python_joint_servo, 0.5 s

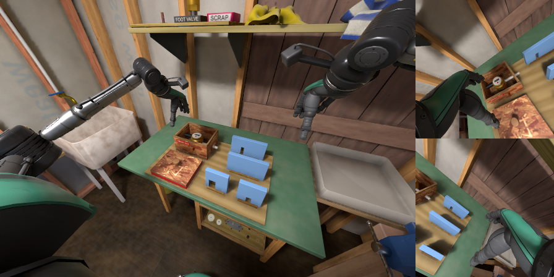R joints 107 42 -85 109 -108 87 -113, 489 -88 365, 0 0 -100, 100 0 0, 96, tips 15 -12 123, 21 106 124, 4 106 125, -13 107 122, -28 104 102. L joints 58 66 -40 105 63 -79 30, 525 327 286, 0 0 -100, -100 0 0, 96, tips 15 12 123, 21 -106 124, 4 -106 125, -12 -107 122, -28 -104 102. Torso joints 370. Base. Camera 92 32 571, 73 29 -62, 36 -93 -1
right.servo_j([1.867, 0.726, -1.479, 1.899, -1.883, 1.512, -1.971])
right.gripper.move(0.096)
right.move_thumb(0.015, -0.012, 0.123)
right.move_index(0.021, 0.106, 0.124)
right.move_middle(0.004, 0.106, 0.125)
right.move_ring(-0.013, 0.107, 0.122)
right.move_little(-0.028, 0.104, 0.102)
left.servo_j([1.009, 1.149, -0.702, 1.836, 1.094, -1.381, 0.527])
left.gripper.move(0.096)
left.move_thumb(0.015, 0.012, 0.123)
left.move_index(0.021, -0.106, 0.124)
left.move_middle(0.004, -0.106, 0.125)
left.move_ring(-0.012, -0.107, 0.122)
left.move_little(-0.028, -0.104, 0.102)
torso.move(0.370)
base.move(0.000, 0.000, 0.000)

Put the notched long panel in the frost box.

right.servo_j([1.869, 0.718, -1.479, 1.896, -1.883, 1.515, -1.969])
left.servo_j([1.007, 1.154, -0.700, 1.834, 1.099, -1.376, 0.523])
base.move(-0.006, 0.037, -0.083)
